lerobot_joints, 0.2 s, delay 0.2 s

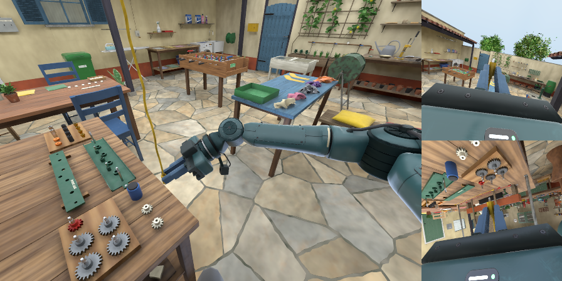R joints 87 22 -96 90 137 -42 116, 424 116 244, -23 83 -51, -96 -27 -1, 12. L joints 155 30 -81 65 -100 50 -144, 422 134 973, 88 -36 31, -38 -93 0, 13. Torso joints 483. Base. Head 0 35. Camera 117 0 578, 82 0 -58, 0 -100 0
{"right_j1.pos": 86.6, "right_j2.pos": 21.9, "right_j3.pos": -95.8, "right_j4.pos": 90.2, "right_j5.pos": 137.1, "right_j6.pos": -41.7, "right_j7.pos": 116.4, "right_grip.pos": 11, "left_j1.pos": 154.8, "left_j2.pos": 29.5, "left_j3.pos": -81.3, "left_j4.pos": 65.2, "left_j5.pos": -100.0, "left_j6.pos": 50.1, "left_j7.pos": -144.5, "left_grip.pos": 12, "t1.pos": 483.4, "forward.pos": 0.0, "left.pos": 0.0, "turn_left.pos": 0.0, "pan.pos": -0.1, "tilt.pos": 35.4}

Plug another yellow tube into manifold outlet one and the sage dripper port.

{"right_j1.pos": 90.1, "right_j2.pos": 24.1, "right_j3.pos": -96.4, "right_j4.pos": 92.6, "right_j5.pos": 135.4, "right_j6.pos": -44.6, "right_j7.pos": 116.5, "right_grip.pos": 0, "left_j1.pos": 154.8, "left_j2.pos": 32.6, "left_j3.pos": -81.8, "left_j4.pos": 70.3, "left_j5.pos": -99.6, "left_j6.pos": 53.3, "left_j7.pos": -142.4, "left_grip.pos": 0, "t1.pos": 483.4, "forward.pos": -0.3, "left.pos": 0.0, "turn_left.pos": 0.0, "pan.pos": -0.2, "tilt.pos": 35.4}
